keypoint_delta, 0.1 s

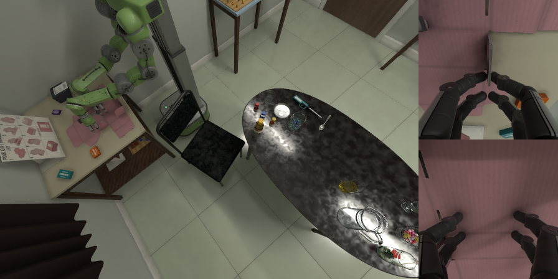R -972 1072 680, -8 99 -9, 66 -1 -75, 79, tips 18 -47 146, 18 48 147, -18 47 146, -18 -48 147. L -954 1032 502, -21 96 -18, 66 0 -75, 2, tips 19 9 147, 18 -10 147, -18 -9 147, -18 8 147. Base. Camera 1092, -12 93 34, 99 13 0

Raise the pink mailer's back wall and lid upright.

R502514501493498507501501497t500498500i500504501m500500500r500500500 L502498503494500503500500497t500495500i500505500m500505500r500496500 B500500500
